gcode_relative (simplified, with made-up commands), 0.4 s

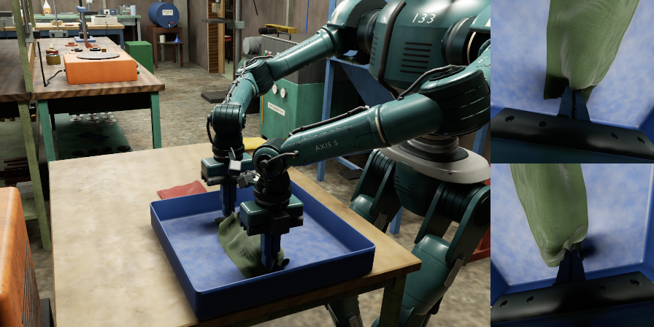R 513 -57 51, 0 0 -100, 100 -5 0, 2. L 512 131 30, 0 0 -100, -100 8 0, 4. Base. Camera 891 757 518, -43 -83 -37, -89 45 2

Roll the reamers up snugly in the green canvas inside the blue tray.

T1 G91 G1 X-9.0 Y19.6 Z-3.9 A0.0 B0.0 C0.0 S3.1
T2 G91 G1 X0.0 Y0.0 Z0.0 A0.0 B0.0 C0.0 S3.8
